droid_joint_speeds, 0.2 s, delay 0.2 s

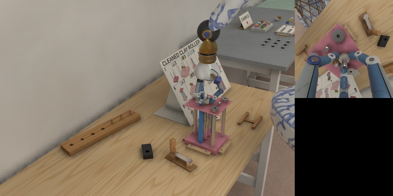R joints -49 27 0 116 1 37 0, 327 312 199, -1 1 -100, 67 75 0, 27, tips 0 -21 146, 19 11 146, -18 11 146. Torso joints 584. Base. Camera -532 914 785, 80 -35 -48, -42 -91 -5

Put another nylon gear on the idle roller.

[0.00, -0.13, 0.00, -0.02, -0.01, 0.15, 0.01, 0.79, 0.000, 0.000, 0.000, 0.000, 0.000, 0.000, 0.000, 0.000, 0.000, 0.000, 0.000, 0.000, 0.00]
